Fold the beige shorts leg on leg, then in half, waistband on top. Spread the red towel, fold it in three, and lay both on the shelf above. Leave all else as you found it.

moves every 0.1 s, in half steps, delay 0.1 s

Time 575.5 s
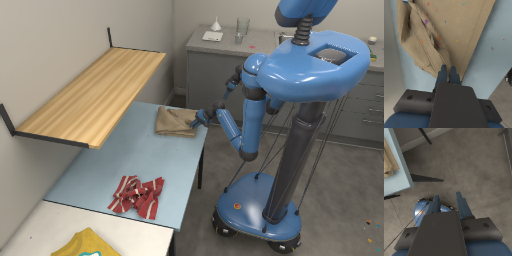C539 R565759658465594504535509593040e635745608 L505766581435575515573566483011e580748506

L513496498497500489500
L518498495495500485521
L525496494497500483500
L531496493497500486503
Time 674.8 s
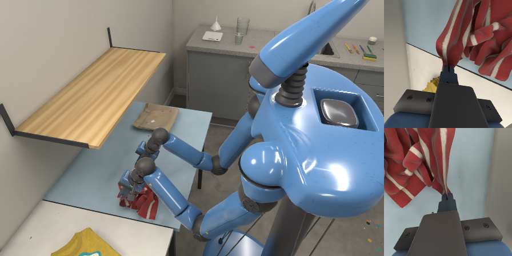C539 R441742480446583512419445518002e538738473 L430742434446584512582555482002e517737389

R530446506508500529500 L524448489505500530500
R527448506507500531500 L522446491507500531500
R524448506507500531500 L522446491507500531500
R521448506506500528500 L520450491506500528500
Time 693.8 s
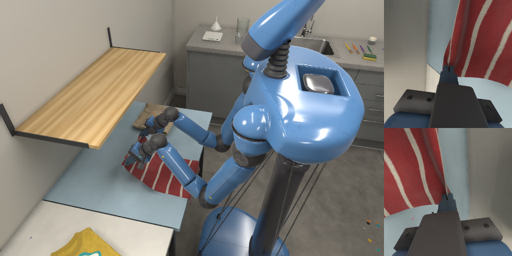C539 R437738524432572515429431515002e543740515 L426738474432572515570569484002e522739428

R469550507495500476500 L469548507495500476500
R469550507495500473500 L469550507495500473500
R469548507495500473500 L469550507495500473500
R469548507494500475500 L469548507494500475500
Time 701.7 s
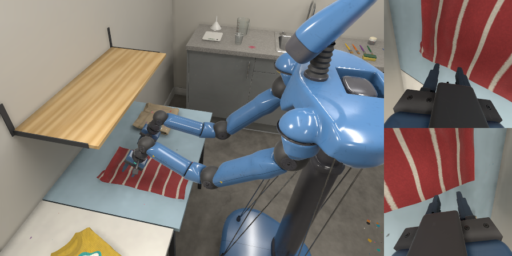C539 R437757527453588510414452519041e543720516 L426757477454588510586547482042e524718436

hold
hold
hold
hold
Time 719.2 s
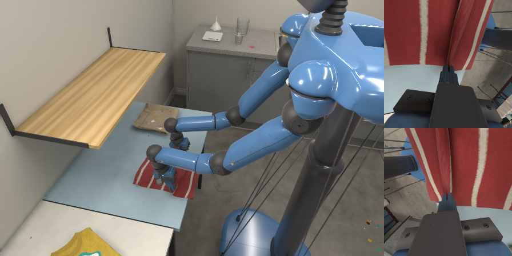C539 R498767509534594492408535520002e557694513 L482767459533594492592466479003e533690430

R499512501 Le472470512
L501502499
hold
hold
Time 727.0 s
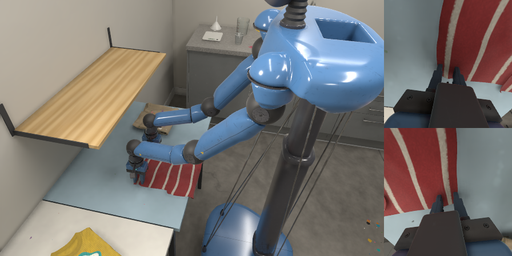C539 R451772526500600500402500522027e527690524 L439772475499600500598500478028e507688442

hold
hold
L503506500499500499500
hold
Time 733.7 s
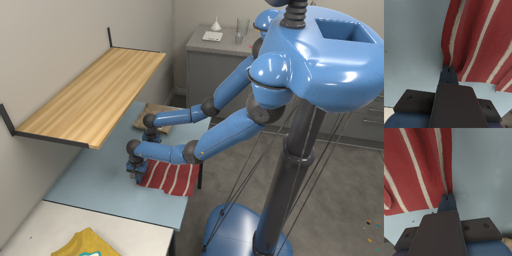C539 R451772526500600500402500522002e527690524 L439772475500600500598500479002e507688442

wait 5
R504496501501500501500 L504496498500500500500
R508484500502500504500 L508484497500500503500
R513468498500500506500 L513470495500500506500
R518458495502500507500 L520460494502500507500
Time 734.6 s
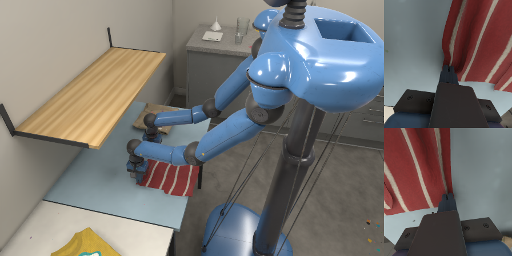C539 R452771526499600500402498522002e530692524 L440771475499600500598501479002e509690441

R524456495503500508500 L525456494503500508500
R527460495503500508500 L525458494502500510500
R527464495502500507500 L527462492500500508500
R525464494502500507500 L527464492502500507500
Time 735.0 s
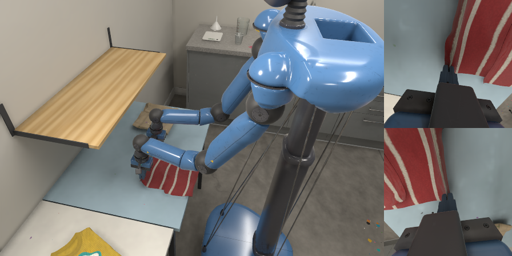C539 R456762525492600502403492522002e541698523 L445762474492600502597508479002e520697436

R528464494503500508500 L529466492502500507500
R531464493503500508500 L534464491500500508500
R535466492502500510500 L537464490500500508500
R538468492502500510500 L538468492502500510500
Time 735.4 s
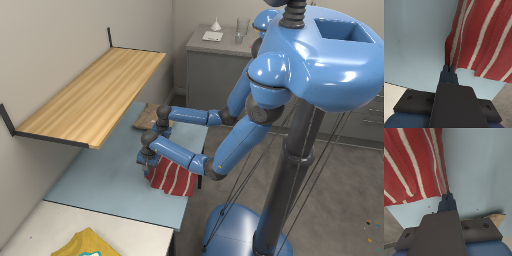C539 R463754523486599503403485521002e551702522 L451754473486599503597514479002e530701432

R538472492503500508500 L539474490502502510500
R538478492502500507500 L539480490500502508500
R538488492502500507500 L539488490502500507500
R538496492503500508500 L538494489502498507500
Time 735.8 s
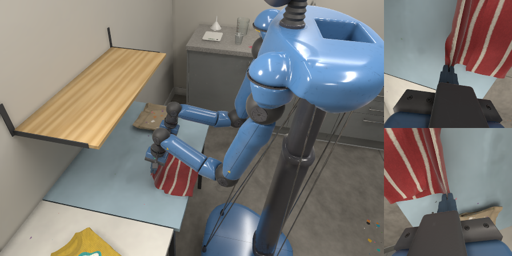C539 R471747521479598504405478521002e562705522 L460747471479598505595522478002e540704427

R542502490503500508500 L541502489502500510500
R546506489502500507500 L545506487502500510500
R546510489500500508500 L546510486502500507500
R546512489502500510500 L545512487502500507500
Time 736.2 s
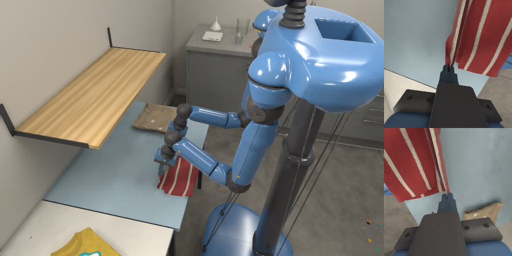C539 R480747519473596506406472521002e574706522 L469747468472596506594528479002e551706421

R544516489503500508500 L545516487500500508500
R544518489502500507500 L544518489500500508500
R539520490502500507500 L541520489503500508500
R537520490503500508500 L537520490503500508500
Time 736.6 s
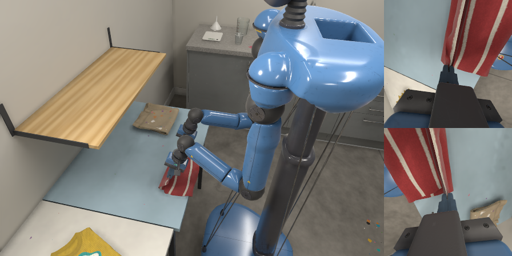C539 R490751516467594507408466520002e588706524 L479751466467594507592534480002e562706413

R535524492502500507500 L531524491502500507500
R531528493500500506500 L529528492500500506500
R527534495502500504500 L529532492502500504500
R525538494502500504500 L527538492502500504500
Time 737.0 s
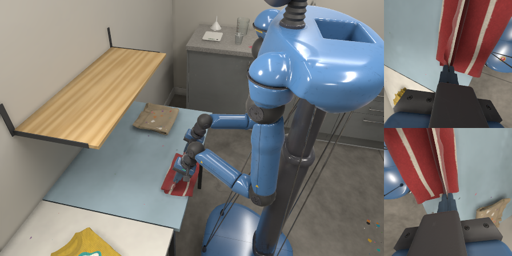C539 R498756514462592508410461520002e598704527 L487756464462592508590539480002e569705406

R522542494500500506500 L524542492500500506500
R521542495502500504500 L521542495
R517536497502500504500 L517536497500500503500
R513528498 L511528497502500504500
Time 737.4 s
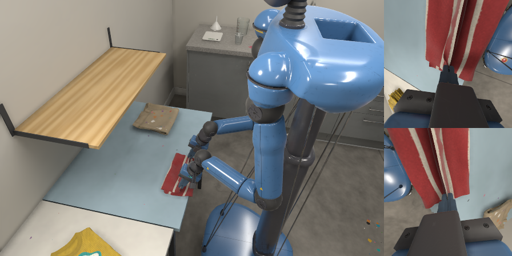C539 R503765513459591509412458519002e604703530 L492765462459591509588542480002e573703401

R506514500 L506514497
L501504499
hold
hold
R500504500 L499502499499500499500
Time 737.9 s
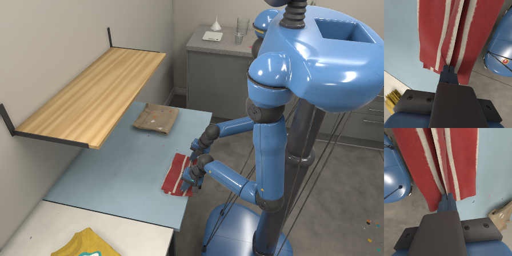C539 R505769513458590509412457519002e605702531 L494769462457590510588544481002e574703400

R499508499 L500506497
R500508500 L500508497
R503510500500502497500 L500510497499500499500
R501510499 L500508497500500497500
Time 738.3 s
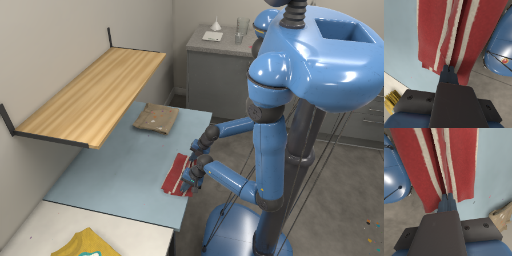C539 R505770512458590509412457519002e604702531 L494770462458590509588543480002e574703400

R500508497 L501508499
R501506499
hold
L500504497
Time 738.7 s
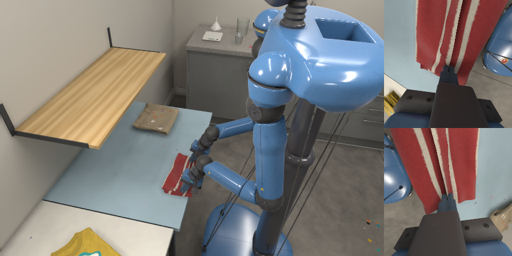C539 R505771512458590510412457520002e604703531 L494771462459591509588542480002e574703400

hold
L501504499
R504506498 L504504498
R510506498 L508504497
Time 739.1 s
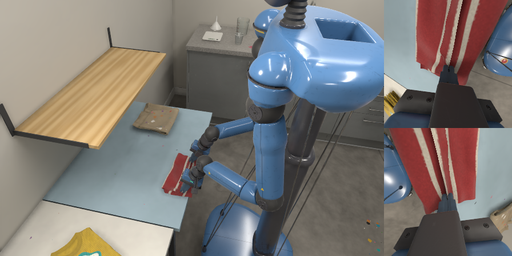C539 R505771512458590510412457520002e604703531 L494771462459591510588543480002e574703400

R516506498 L513504495
R520506497500500497500 L517504494
R523506497 L520504494
R523506497 L518502495
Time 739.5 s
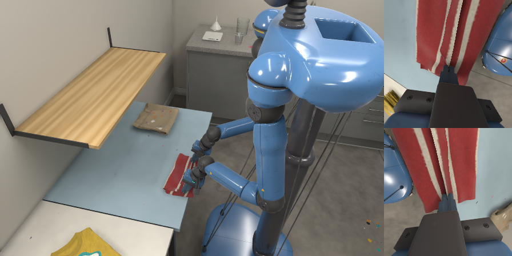C539 R507771511458590510412457520002e605702532 L496771461459591509588543480002e575702398

R518506498 L514502497
R514506500 L510504498
hold
L504502498
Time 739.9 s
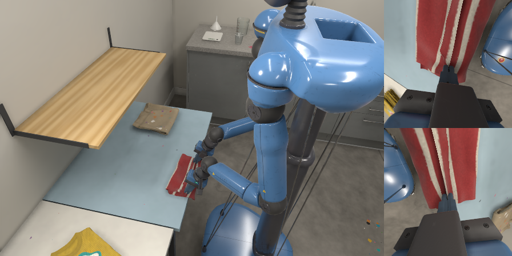C539 R510771511458590510412457520002e607701534 L499771460459591509588543480002e575702396

R504506501
hold
hold
R506498500498500496510 L501496499498500496510
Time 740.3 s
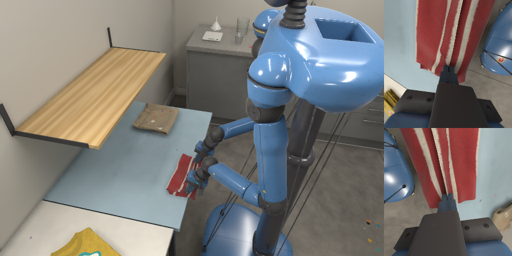C539 R511771511458590510412457520002e607701534 L499771460459591509588542480002e576702396

R508492500497500492521 L504490498497500492521
R511490500497500489500 L510490498497500489500
R517492497497500486525 L518490498497500486522
R522494494497500486500 L527492495497500486500
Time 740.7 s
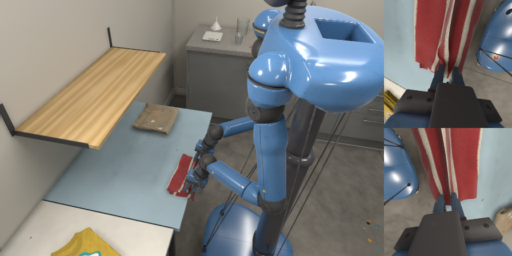C539 R513769510465593508409464520026e608701534 L501769460465593508591536479029e575702397

R525496494498500487500 L530496495498500487500
R528498494497500489500 L529500492498500490500
R530498495497500489500 L529500492498500490500
R530500495498500490500 L528498494498500490500
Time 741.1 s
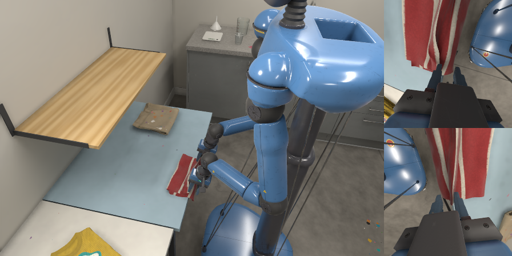C539 R519769509474596506406473521030e608701534 L508769458474596506594527479031e576701396

R528500494498500490503 L527498495498500490503
R525496494498500493500 L524498495497500492500
R522492494500500494504 L524494495497500494500
R521488495500500494500 L521488495500500494500
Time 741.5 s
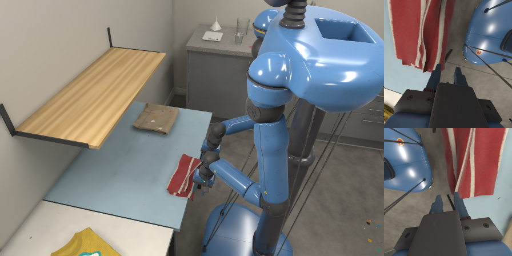C539 R525768508480598505405479521034e609700535 L513768457480598504595520478034e577701394

R521484495498500496500 L518484495500500494500
R515484495497500497500 L515484495
R510488498 L510486498
L506494500
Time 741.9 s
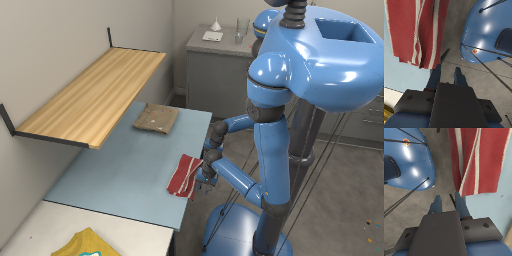C539 R529765507482598504404482522034e611699537 L517765456483598504596518478034e577700392

R500498500501500499500
R500500500 L500500500
hold
hold
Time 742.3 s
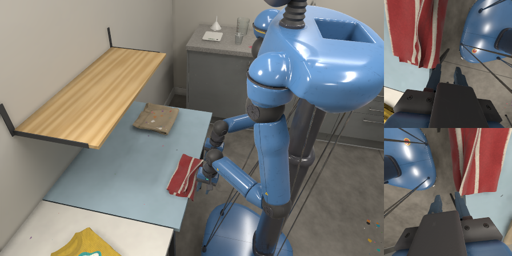C539 R529764507483598504404483522034e611699538 L518764456483598504596518478034e577700391

hold
R490498499499500499496 L492496503500500497496
R479494499499500499486 L482494508500500497486
R467492500500500497500 L472494512500500497500
R460492498498500496479 L464494515498500496479
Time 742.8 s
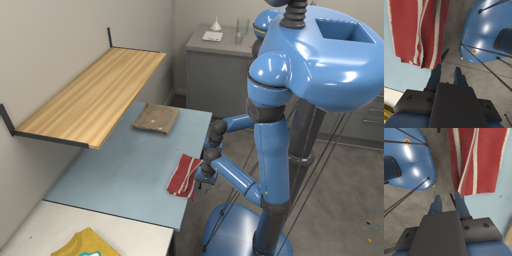C539 R527764507484599504404483522034e610700536 L516763457484599504596517478034e577701393

R456494497498500496500 L461494515498500496500
R458498498500500497500 L461496515
R460498498500500497500 L457498517499500499500
R459500500 L454500517
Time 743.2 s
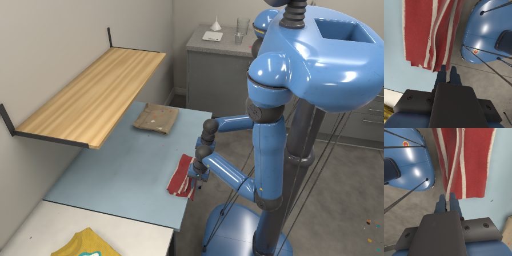C539 R518763506487599503403486522013e601703530 L507762460487599503597514478013e572703402

R458500498 L452500516500500497500
R458502498500500497500 L452502516
R459502500 L454502514
R465502500 L457502514499500499500
